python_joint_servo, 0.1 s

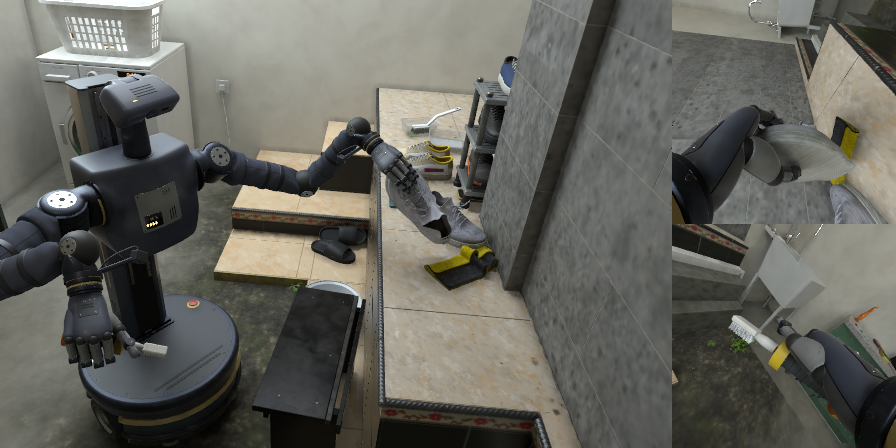R joints 76 72 -53 122 51 -96 63, 517 -375 832, 17 -12 -98, 89 -41 21, 0, tips 65 96 78, 21 42 88, 5 38 83, -11 38 76, -29 41 67. L joints 41 57 12 97 64 -78 -56, 579 519 908, 64 39 -66, -67 70 -23, 57, tips 16 -10 124, 21 -82 125, 4 -82 125, -12 -75 122, -27 -87 110. Torso joints 400. Base. Camera 1224 -623 1564, -52 67 -53, 76 64 6
right.servo_j([1.323, 1.250, -0.925, 2.136, 0.895, -1.674, 1.103])
right.gripper.move(0.000)
right.move_thumb(0.065, 0.096, 0.078)
right.move_index(0.021, 0.042, 0.088)
right.move_middle(0.005, 0.038, 0.083)
right.move_ring(-0.011, 0.038, 0.076)
right.move_little(-0.029, 0.041, 0.067)
left.servo_j([0.713, 0.993, 0.207, 1.689, 1.121, -1.356, -0.972])
left.gripper.move(0.057)
left.move_thumb(0.016, -0.010, 0.124)
left.move_index(0.021, -0.082, 0.125)
left.move_middle(0.004, -0.082, 0.125)
left.move_ring(-0.012, -0.075, 0.122)
left.move_little(-0.027, -0.087, 0.110)
torso.move(0.400)
base.move(0.000, 0.000, 0.000)

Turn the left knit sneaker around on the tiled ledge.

right.servo_j([1.326, 1.249, -0.923, 2.135, 0.898, -1.677, 1.100])
right.move_thumb(0.064, 0.095, 0.080)
right.move_index(0.021, 0.041, 0.082)
right.move_middle(0.005, 0.038, 0.076)
right.move_ring(-0.011, 0.037, 0.072)
right.move_little(-0.029, 0.041, 0.066)
left.servo_j([0.868, 1.042, 0.064, 1.513, 1.299, -1.489, -1.295])
left.gripper.move(0.042)
left.move_thumb(0.018, -0.047, 0.116)
left.move_index(0.020, -0.060, 0.121)
left.move_middle(0.005, -0.069, 0.122)
left.move_ring(-0.012, -0.072, 0.121)
left.move_little(-0.027, -0.088, 0.110)
torso.move(0.398)
